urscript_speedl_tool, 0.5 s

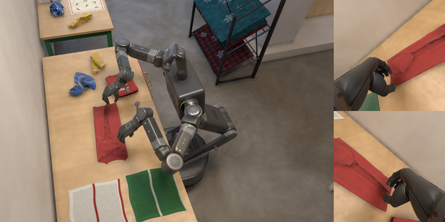R -261 1468 1221, -1 100 0, -95 -1 -31, 29, tips 15 25 124, 21 69 125, 4 69 125, -12 70 122, -28 72 109. L -147 1469 963, 0 100 0, 95 0 31, 30, tips 15 -24 124, 21 -69 125, 4 -69 125, -13 -70 121, -28 -72 109. Base. Camera 2383, 5 78 62, 100 -6 0

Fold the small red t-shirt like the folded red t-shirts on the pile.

speedl(in_tool([0.005, 0.008, 0.003, 0.01, 0.00, 0.00]), a=5) # right
rq_move(177) # right
set_thumb([0.000, 0.000, 0.000]) # right
set_index([0.000, 0.000, 0.000]) # right
set_middle([0.000, 0.000, 0.000]) # right
set_ring([0.000, 0.000, 0.000]) # right
set_little([0.000, 0.000, 0.000]) # right
speedl(in_tool([-0.005, -0.008, 0.005, -0.01, 0.00, 0.00]), a=5) # left
rq_move(175) # left
set_thumb([0.000, 0.000, 0.000]) # left
set_index([0.000, 0.000, 0.000]) # left
set_middle([0.000, 0.000, 0.000]) # left
set_ring([0.000, 0.000, 0.000]) # left
set_little([0.000, 0.000, 0.000]) # left
set_base([0.083, 0.035, 0.005])
